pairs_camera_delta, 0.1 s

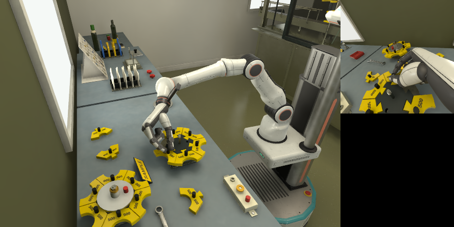R -16 138 909, 41 89 -20, -85 29 -45, 0, tips 33 53 178, 31 82 175, 8 57 91, -14 53 83, -30 53 77. Camera 700, -3 -84 -55

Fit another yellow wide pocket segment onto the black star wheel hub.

position x=-1 y=+0 z=+0 grip=+4 thumb thumb_x=+6 thumb_y=-6 thumb_z=-3 index index_x=-1 index_y=+6 index_z=+0 middle middle_x=+0 middle_y=+0 middle_z=+0 ring ring_x=+1 ring_y=+0 ring_z=+1 little little_x=+1 little_y=+0 little_z=+0
